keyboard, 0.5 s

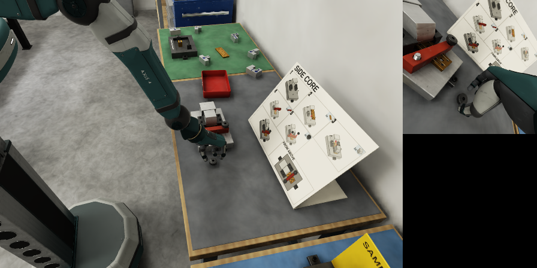R 43 676 535, 2 100 -7, 99 -1 14, 24, tips 15 20 124, 15 75 126, 7 43 74. Base. Camera 710, 0 72 69, 100 0 0

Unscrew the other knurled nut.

> d8 r74 w71 i5 q3 l22 z4
